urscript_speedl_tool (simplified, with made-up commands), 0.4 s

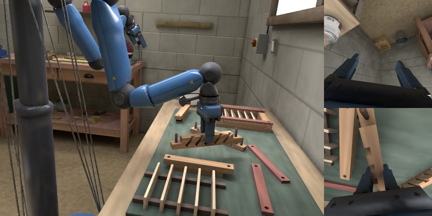R 178 356 837, 6 100 -1, -23 2 97, 28. L -136 101 1661, 40 78 48, -66 -12 74, 94. Base. Camera 1388, 2 30 96, 100 -6 0

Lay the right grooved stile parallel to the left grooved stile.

right: speedl(in_tool([0.014, 0.012, -0.005, 0.01, -0.01, -0.71]), a=5)
right: rq_move(255)
left: speedl(in_tool([0.000, 0.000, 0.000, 0.00, 0.00, 0.00]), a=5)
left: rq_move(0)
set_base([0.000, 0.000, 0.000])
